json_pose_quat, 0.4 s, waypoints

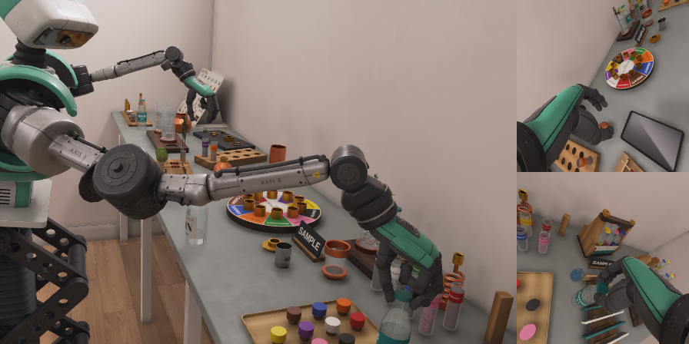R 592 -666 188, 1 0 -100, 87 -50 1, 16, tips 15 30 124, 24 60 126, 6 63 125, -10 40 59, -21 40 53. L 521 358 239, 0 -1 -100, -82 57 0, 40, tips 15 -19 124, 24 -75 125, 6 -75 125, -10 -40 66, -21 -39 60. Base. Camera 147 -1183 568, 34 89 -30, 94 -34 7
{"right": {"position": [0.592, -0.666, 0.188], "rotation": [0.001, 0.865, 0.502, 0.005], "gripper": 0.016, "thumb": [0.015, 0.030, 0.124], "index": [0.024, 0.060, 0.126], "middle": [0.006, 0.063, 0.125], "ring": [-0.010, 0.040, 0.059], "little": [-0.021, 0.040, 0.053]}, "left": {"position": [0.521, 0.358, 0.239], "rotation": [0.004, 0.462, -0.887, 0.005], "gripper": 0.040, "thumb": [0.015, -0.019, 0.124], "index": [0.024, -0.075, 0.125], "middle": [0.006, -0.075, 0.125], "ring": [-0.010, -0.040, 0.066], "little": [-0.021, -0.039, 0.060]}, "base": [0.000, 0.000, 0.000]}

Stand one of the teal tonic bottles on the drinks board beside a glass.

{"right": {"position": [0.574, -0.595, 0.219], "rotation": [0.001, 0.865, 0.502, 0.004], "gripper": 0.001, "thumb": [0.017, 0.050, 0.117], "index": [0.022, 0.049, 0.121], "middle": [0.006, 0.054, 0.121], "ring": [-0.010, 0.041, 0.056], "little": [-0.021, 0.041, 0.052]}, "left": {"position": [0.520, 0.358, 0.239], "index": [0.024, -0.074, 0.125], "middle": [0.006, -0.074, 0.125], "little": [-0.020, -0.039, 0.059]}}
